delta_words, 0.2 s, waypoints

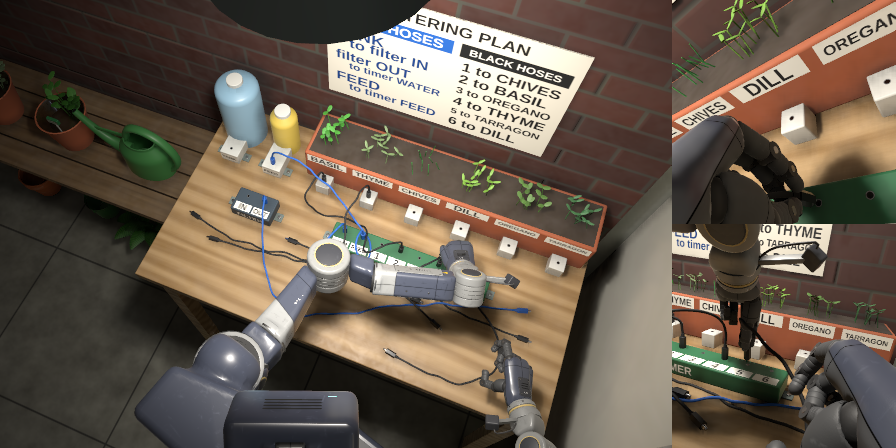R 323 1409 314, -40 74 54, 34 -42 84, 26, tips 17 19 107, 16 76 107, 6 43 74, -10 40 66, -21 39 60. L 283 1434 551, 2 100 6, -4 6 -100, 0, tips 15 -38 124, 24 -54 125, 6 -49 125, -10 -42 60, -22 -40 55. Base. Camera 2372, -1 91 42, 100 2 0

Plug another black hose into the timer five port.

R left 1 tipnear 1 tipleft 1 open 1t500500501i500499500m500500500r500501499l499500500 L down 2 near 1 tipnear 1t501496499i500502499m500501500l500500500 B500500500
